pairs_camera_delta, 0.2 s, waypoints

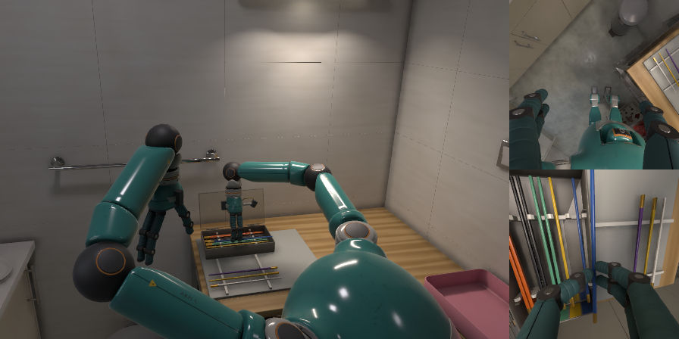R -68 241 1472, 3 99 10, 23 9 -97, 1, tips 0 -9 146, 12 9 146, -12 8 147. L -193 163 927, -3 94 33, 50 -28 82, 126, tips 0 75 145, 12 -74 147, -12 -74 147. Base. Camera 806, 2 -94 -33

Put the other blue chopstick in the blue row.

R: position x=+3 y=+6 z=+18 rotation rx=-13.2 ry=+0.7 rz=-3.2 grip=-1 thumb thumb_x=+0 thumb_y=+7 thumb_z=-3 index index_x=+0 index_y=-4 index_z=-1 middle middle_x=+0 middle_y=-5 middle_z=-2 | L: position x=+0 y=+0 z=+0 rotation rx=+0.0 ry=+0.1 rz=-0.3 | base forward=+0 left=+0 turn_left=+0.0
